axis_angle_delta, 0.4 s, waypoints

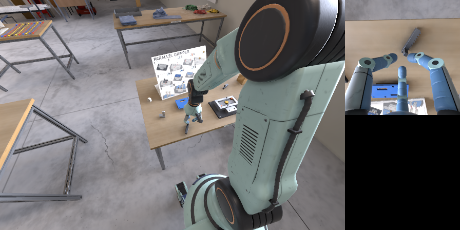R 371 -38 75, 0 1 -100, 53 85 1, 23, tips 0 -20 147, 17 10 147, -17 9 146. Base. Camera 41 187 658, 55 -19 -81, -32 -95 0

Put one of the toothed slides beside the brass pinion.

position: -0.5 0.2 -4.0; rotation: -0.01 -0.05 -1.00 0.5; gripper: 2.4; thumb: 0.0 0.0 0.0; index: 0.0 0.0 0.0; middle: 0.0 0.0 0.0
